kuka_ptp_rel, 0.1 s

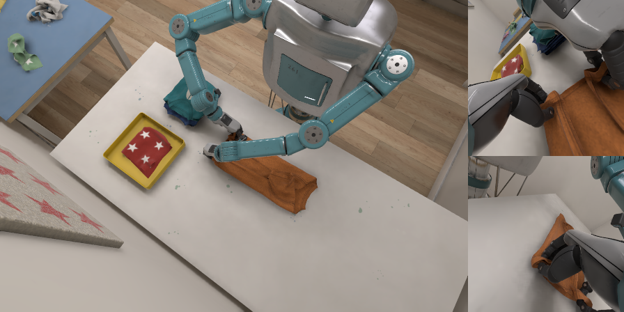R joints 56 57 -80 109 97 -44 -56, 369 -153 16, 0 10 -99, -1 99 10, 4, tips 16 41 120, 21 58 122, 4 63 123. L joints 71 -14 -82 39 81 -53 -37, 496 -151 15, -1 10 -99, -12 99 10, 4, tips 16 -40 120, 21 -58 123, 4 -62 123. Torso joints 309. Base. Camera 779 194 1196, -26 -23 -94, -57 82 -5

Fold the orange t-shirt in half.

R: PTP_REL {A1 0.01, A2 -0.03, A3 -0.02, A4 0.14, A5 -0.18, A6 0.04, A7 0.24}
R: GRIP(0.0)
R: SET_thumb({thumb_x -0.4, thumb_y 1.6, thumb_z -0.1})
R: SET_index({index_x 0.2, index_y -1.7, index_z -0.3})
R: SET_middle({middle_x 0.0, middle_y -1.1, middle_z 0.4})
L: PTP_REL {A1 -0.03, A2 0.09, A3 0.02, A4 0.06, A5 -0.01, A6 0.00, A7 -0.04}
L: GRIP(0.0)
L: SET_thumb({thumb_x 0.4, thumb_y -1.8, thumb_z 0.3})
